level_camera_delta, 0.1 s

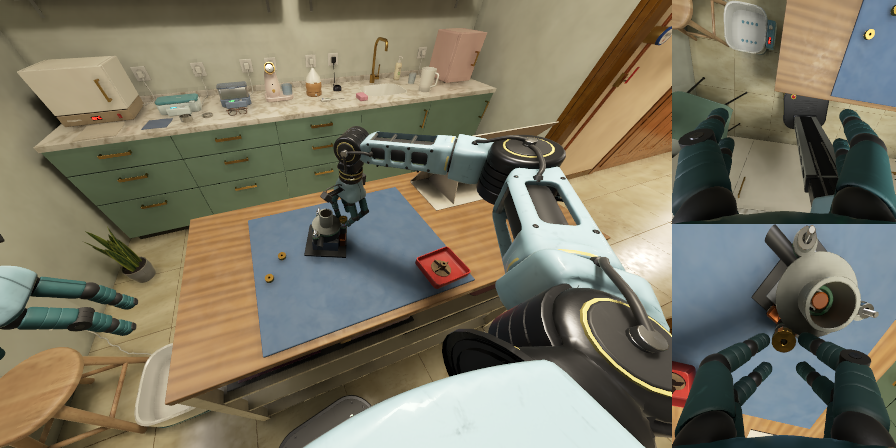R 37 466 475, 0 100 0, -64 0 76, 29, tips 18 -22 131, 19 23 131, -19 22 131, -19 -22 131. L -329 288 82, 0 100 0, 88 0 47, 112, tips 19 66 131, 19 -66 131, -19 -66 131, -19 66 131. Base. Head -28 47. Camera 584, 0 73 69, 100 0 0

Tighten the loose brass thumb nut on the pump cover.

R499500502501486500501t500500500i500501500m500500500r500499500 L500500500 B500500500 E501500
